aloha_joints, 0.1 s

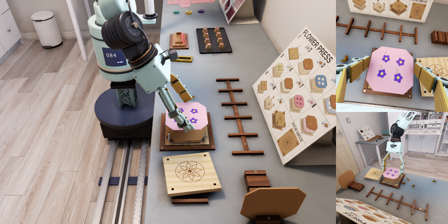R joints -16 44 99 -130 -40 66, 804 392 94, 0 52 -86, 100 0 0, 139. Torso joints 22. Base. Camera 1473 364 674, -75 -4 -65, -2 100 -4
[-0.273, 0.764, 1.720, -2.266, -0.705, 1.146, 0.79, 0.022, 0.000, 0.000, 0.000]

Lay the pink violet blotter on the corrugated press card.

[-0.274, 0.784, 1.713, -2.270, -0.705, 1.142, 0.74, 0.022, 0.000, 0.000, 0.000]
